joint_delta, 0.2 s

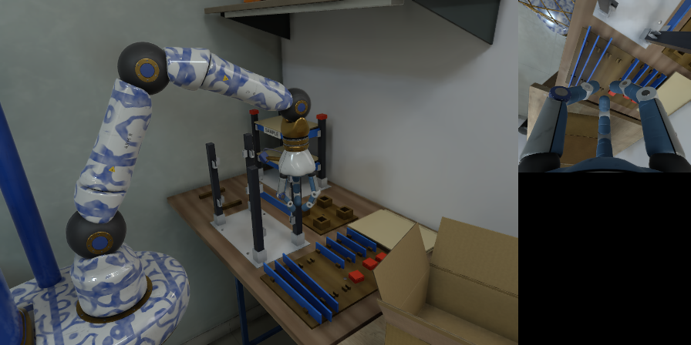R joints 4 21 -7 96 2 63 -9, 511 -79 207, 0 -2 -100, 100 -4 0, 19, tips 0 -18 146, 15 9 146, -15 8 146. Torso joints 576. Base. Camera 23 -728 649, 47 79 -40, 84 -53 -7

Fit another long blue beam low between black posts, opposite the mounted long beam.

R532541497552515407462501t500500500i499500500m500500500 B500500500
